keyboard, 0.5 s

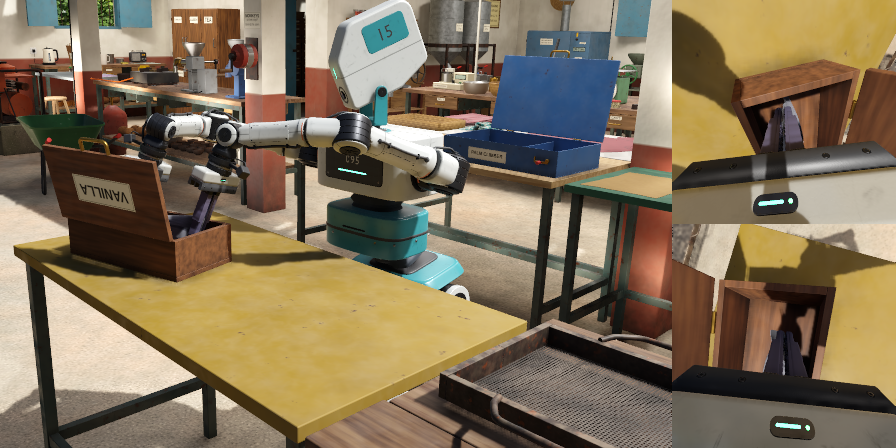R -541 497 1823, -35 93 -6, 52 25 81, 4. L -340 497 1693, -35 93 -7, -52 -26 -81, 5. Base. Camera 1379, 0 27 96, 100 -2 0

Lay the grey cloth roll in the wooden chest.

R> a7 f43 s10 z22 L> a7 f43 s11 z21
